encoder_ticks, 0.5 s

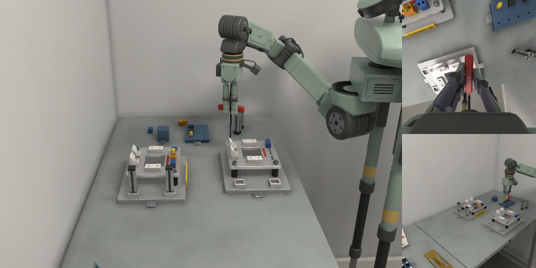R joints 58 110 -58 112 -58 110 -106, 594 23 175, 1 0 -100, -16 -99 0, 14. Torso joints 569. Base. Camera 527 1350 669, 11 -91 -40, -99 -12 -1
2710,3304,1392,3317,1392,3296,843,14,569,0,0,2048

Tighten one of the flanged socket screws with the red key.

2701,3283,1400,3322,1379,3311,329,0,569,0,0,2048
